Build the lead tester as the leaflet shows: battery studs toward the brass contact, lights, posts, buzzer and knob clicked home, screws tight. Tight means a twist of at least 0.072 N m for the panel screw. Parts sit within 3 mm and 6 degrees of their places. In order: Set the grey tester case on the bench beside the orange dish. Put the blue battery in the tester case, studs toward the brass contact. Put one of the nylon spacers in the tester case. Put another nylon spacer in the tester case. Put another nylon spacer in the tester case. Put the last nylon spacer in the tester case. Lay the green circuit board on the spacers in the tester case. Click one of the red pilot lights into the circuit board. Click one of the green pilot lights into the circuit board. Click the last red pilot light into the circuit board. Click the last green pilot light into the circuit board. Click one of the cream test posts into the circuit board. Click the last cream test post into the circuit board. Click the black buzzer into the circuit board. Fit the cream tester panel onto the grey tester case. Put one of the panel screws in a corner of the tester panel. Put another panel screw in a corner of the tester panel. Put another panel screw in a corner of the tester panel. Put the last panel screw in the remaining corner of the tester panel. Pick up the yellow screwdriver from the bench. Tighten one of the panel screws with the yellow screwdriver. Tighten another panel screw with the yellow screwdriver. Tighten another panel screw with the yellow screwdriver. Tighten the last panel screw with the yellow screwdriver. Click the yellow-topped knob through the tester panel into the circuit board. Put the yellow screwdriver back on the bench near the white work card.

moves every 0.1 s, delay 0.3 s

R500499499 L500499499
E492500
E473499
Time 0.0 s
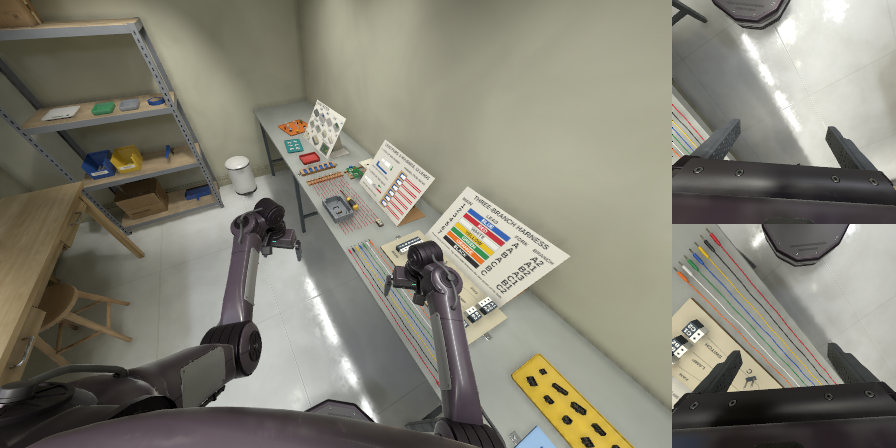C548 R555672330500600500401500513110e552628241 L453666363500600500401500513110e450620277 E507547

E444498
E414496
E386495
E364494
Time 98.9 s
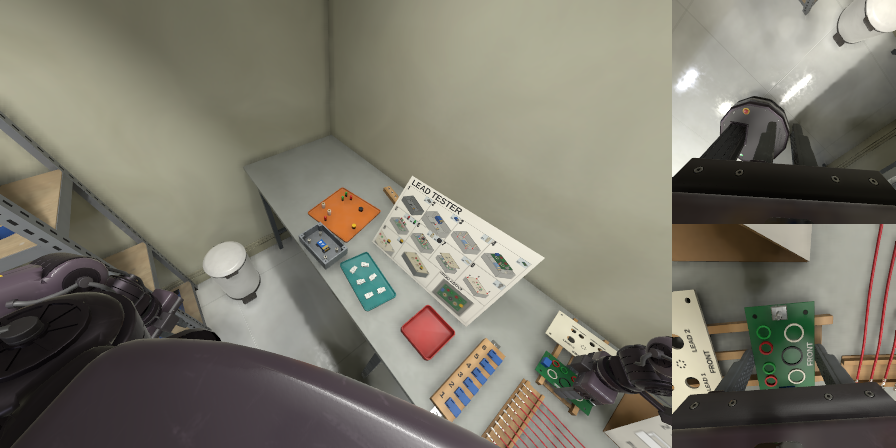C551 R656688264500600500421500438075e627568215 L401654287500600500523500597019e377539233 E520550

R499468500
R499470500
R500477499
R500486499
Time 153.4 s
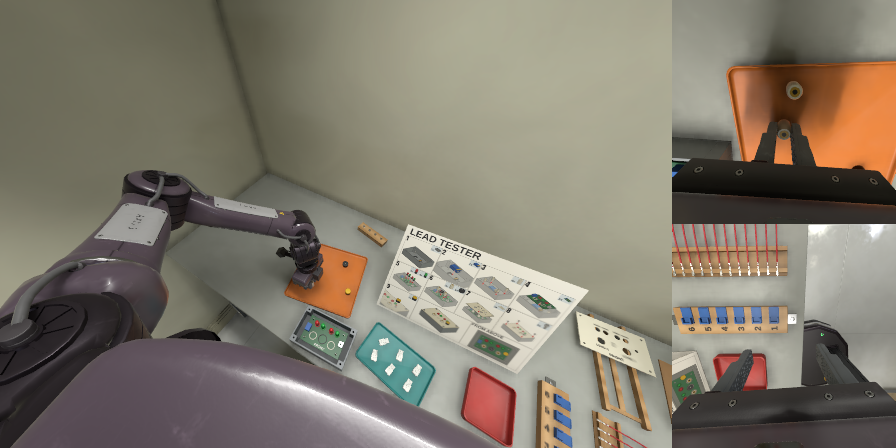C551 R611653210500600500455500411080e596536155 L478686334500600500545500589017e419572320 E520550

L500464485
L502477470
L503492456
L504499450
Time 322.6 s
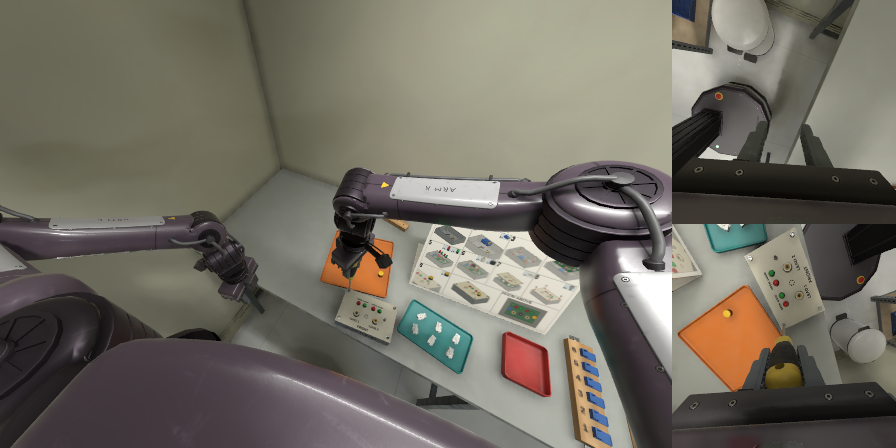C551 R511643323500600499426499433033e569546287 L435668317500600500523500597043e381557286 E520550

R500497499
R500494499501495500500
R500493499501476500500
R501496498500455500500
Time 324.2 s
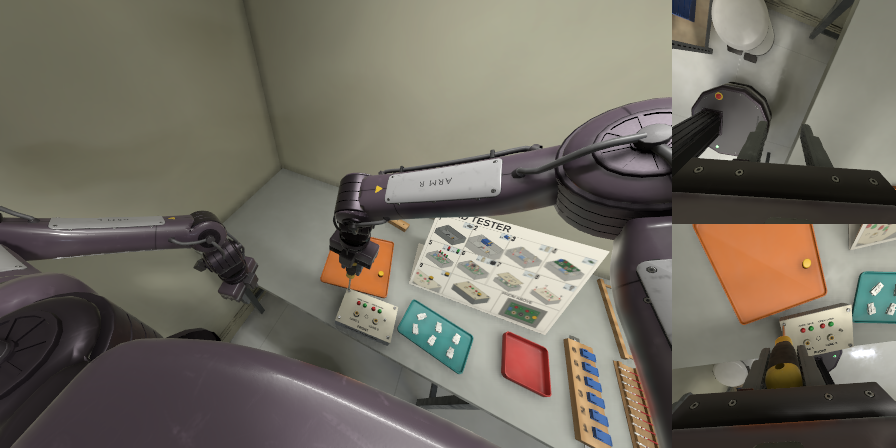C551 R511642324500600500591500459033e562531285 L435668317500600500523500597043e382557286 E520550

R500499498500444500500e499500500
R501499498501445501500e499500500
R501499499501445501500e500500500
R501499499500445500500e499502501
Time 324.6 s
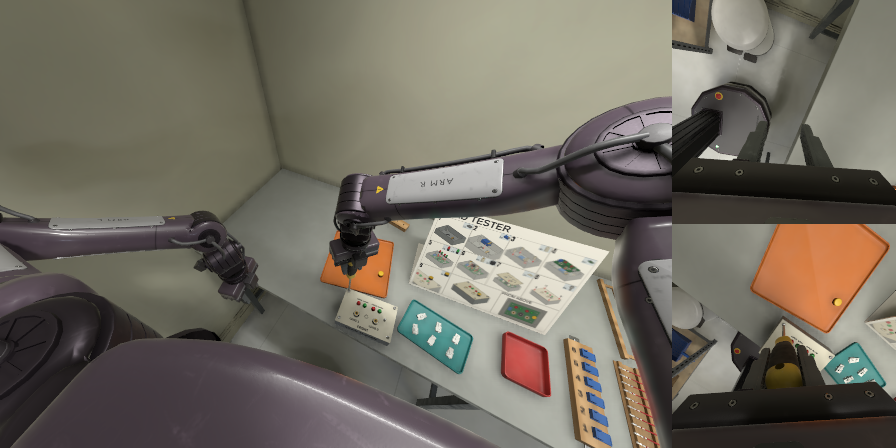C551 R511642324500600500591500542033e562531285 L435668317500600500523500597043e382557286 E520550

R501499499500444500500e497501501
R500499498500444500500e498500500
R500499498500445500500e497501500
R500500498500449500500e496500500
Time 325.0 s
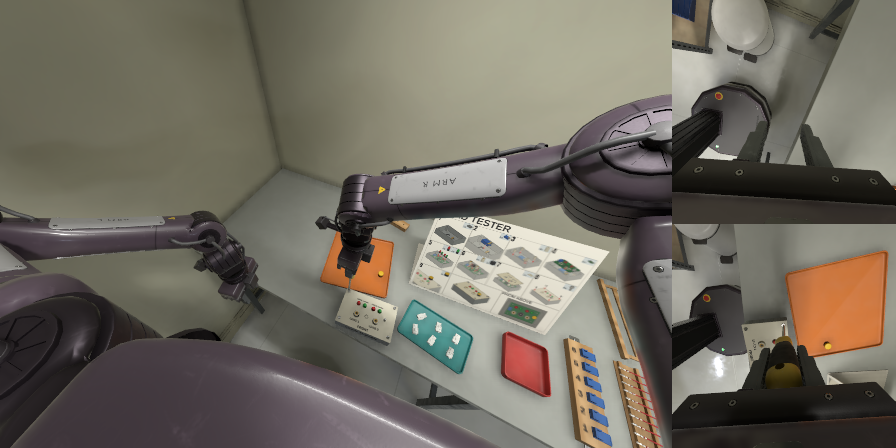C551 R511642324499600500528500596033e563531285 L435668317500600500523500597043e382557286 E520550

R501502499500468500500e498503501
R501505499500493500500
R501504499500520500500
R500501498500541500500
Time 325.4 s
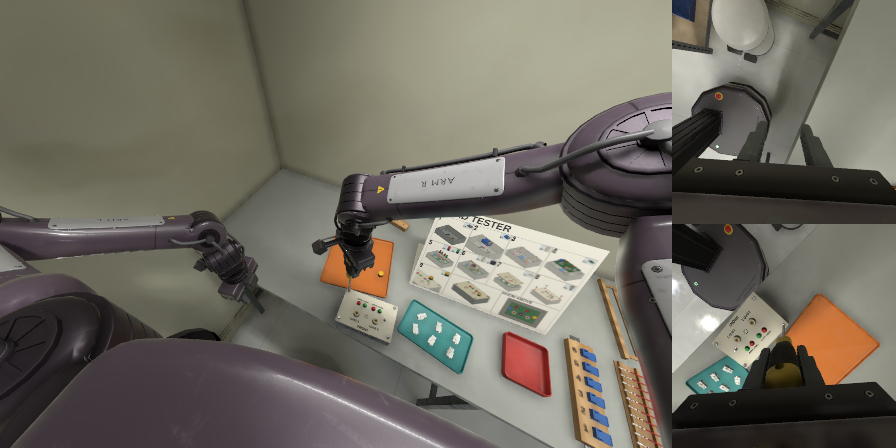C551 R511642324499600500443500582033e562531285 L435668317500600500523500597043e382557286 E520550

R501500498501549500500
R501500499500551501500
R501500499500551501500
R500500499500551500500
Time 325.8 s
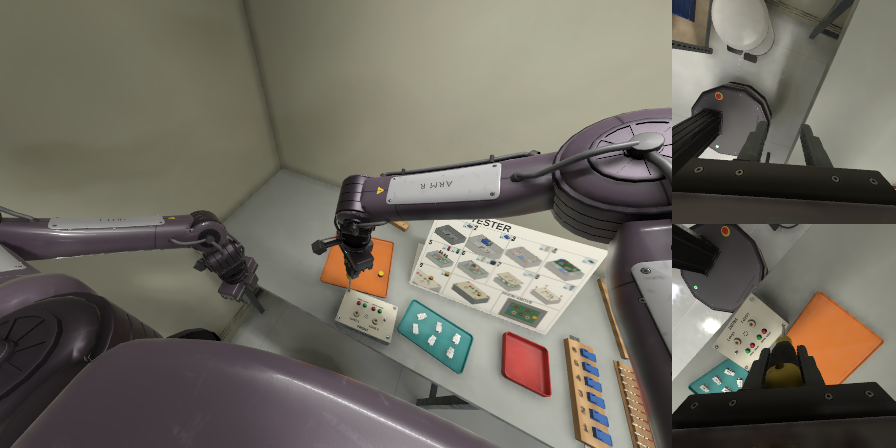C551 R511643324500600500469500595033e564534286 L435668317500600500523500597043e382557286 E520550

R500500499500551500500e503514502
R500500499500551501500
R500500499500550501500
R500500499500550500500e500510501
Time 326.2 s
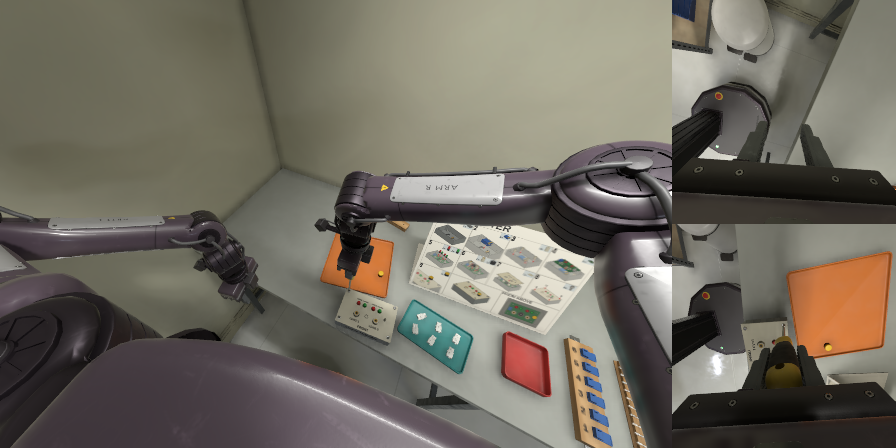C551 R511643324500600500554500584033e568543287 L435668317500600500523500597043e381556286 E520550

R500500498500551500500e500502500
R500500498501551500500e499498500
R500500498501551500500e499499500
R500500499500547500500e496501501
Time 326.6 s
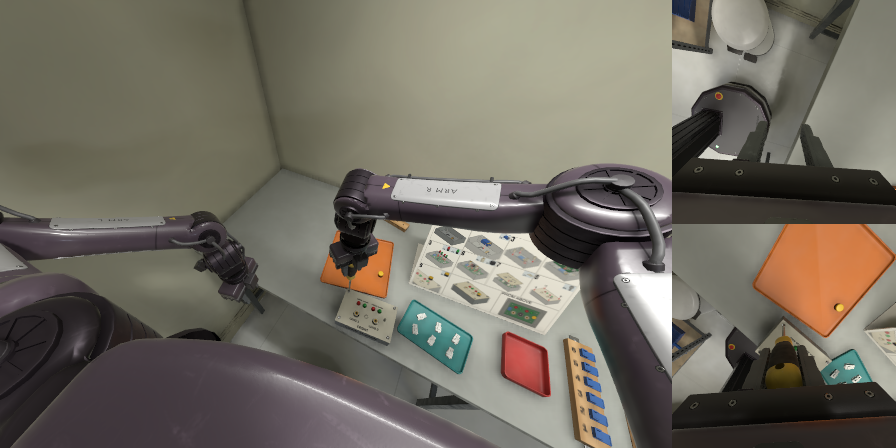C551 R511644324501600500595500532033e569547287 L435668317500600500523500597043e381557286 E520550

R500500499500529501500
hold
hold
hold
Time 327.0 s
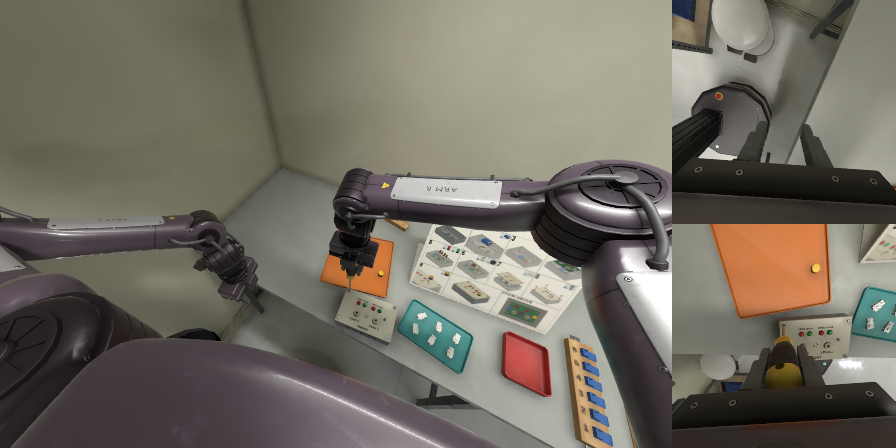C551 R511643324501600500590499457033e569546287 L435668317500600500523500597043e382557286 E520550

R500500499501512500500
R500500499500525500500e499499500
R500500499500529501500e498496500
R500500499501529500500
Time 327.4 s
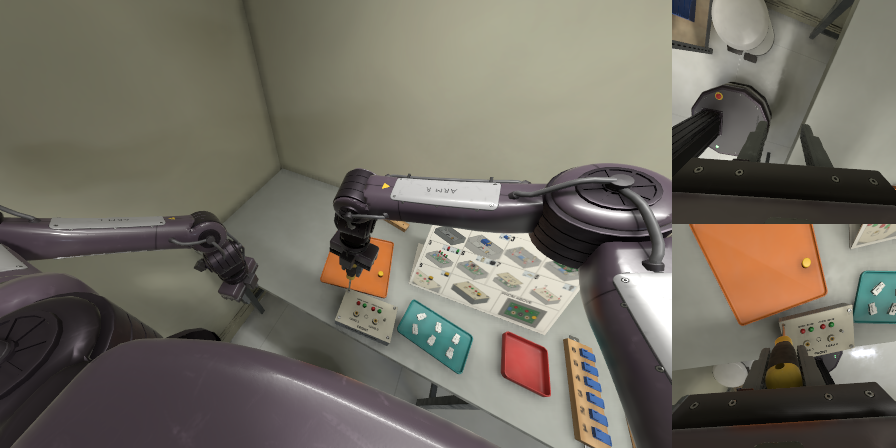C551 R511644324501600500586499449033e569547287 L435668317500600500523500597043e382557286 E520550

R500500499501529500500e500500500
R500500499500529501500e499499500
R500500499500529501500
R500500499501529501500e501501500
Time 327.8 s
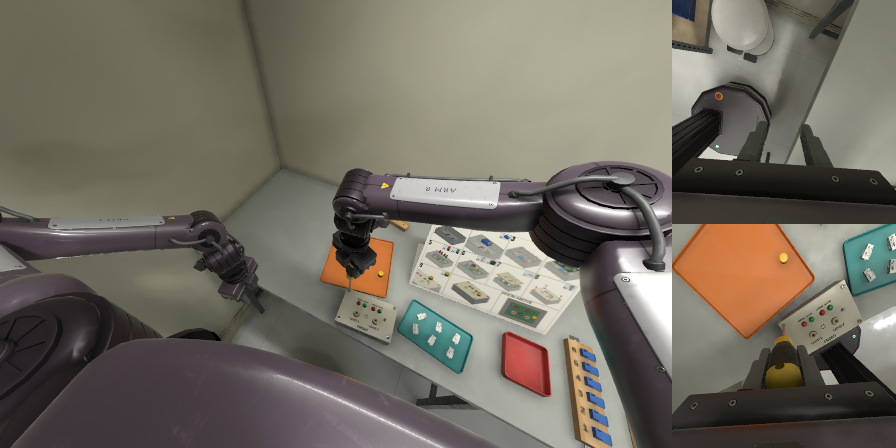C551 R511643323501600499558499419033e569547287 L435668317500600500523500597043e382557286 E520550

R500500499501530501500e499498500
R500500499500529500500
R500500499500522500500
R501500499500514501500
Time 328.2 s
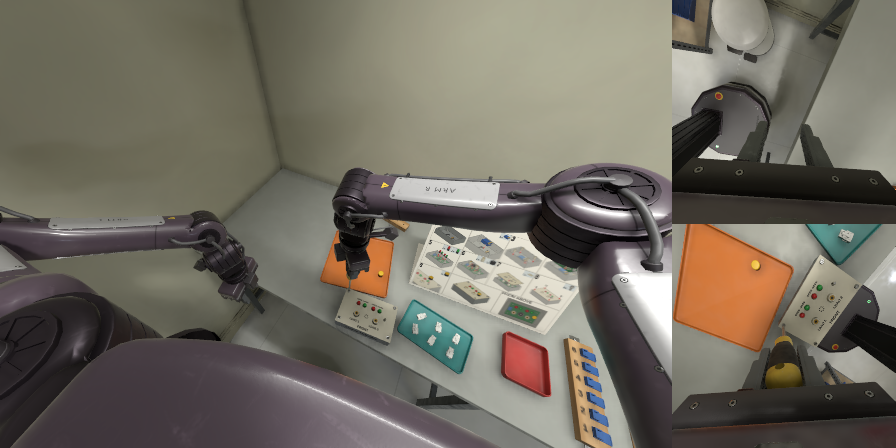C551 R511643323501600499512499401033e569546287 L435668317500600500523500597043e381557286 E520550

R501500499501511501500e499499500
R501500499501511501500e497494500
R500500499501511501500
R500500499500510500500
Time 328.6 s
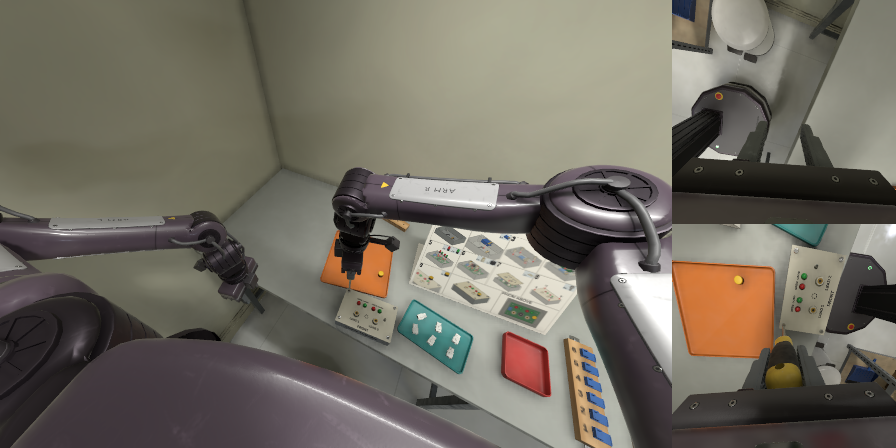C551 R511643323501600499485499401033e569548287 L435668317500600500523500597043e382557286 E520550

R500500499500510500500
R501499499500500500500
hold
hold
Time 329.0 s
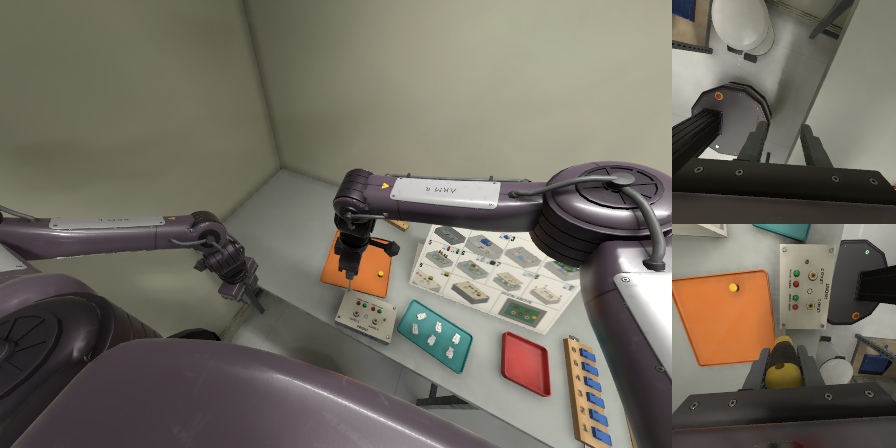C551 R511643324501600499471499404033e568547287 L435668317500600500523500597043e382557286 E520550

hold
hold
R501499498501497500500
R501499498501496500500
